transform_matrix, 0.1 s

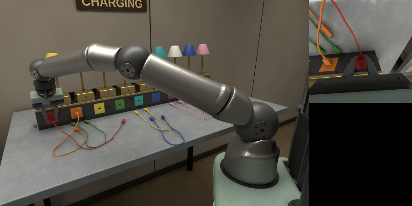R 805 -76 68, 29 -30 -91, 72 70 0, 31. Base. Camera 177 584 377, 24 -92 -32, -97 -25 -3
matrix: -0.632 0.717 0.293 0.805 0.651 0.697 -0.302 -0.076 -0.421 0.000 -0.907 0.068; gripper: 0.031
base: 0.000 0.000 0.000

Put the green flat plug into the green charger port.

matrix: -0.654 0.693 0.303 0.780 0.628 0.721 -0.292 -0.078 -0.421 0.000 -0.907 0.083
